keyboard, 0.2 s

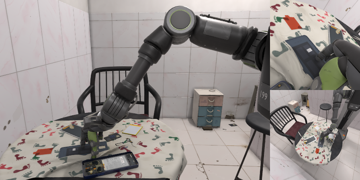R -167 369 590, -16 98 -14, -62 1 78, 50, tips 16 3 112, 17 89 112, 6 50 71, -12 46 64, -26 44 58. Camera 383, 0 26 97, 100 1 0

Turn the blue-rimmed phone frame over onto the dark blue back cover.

> x15 thumb 1 3 1
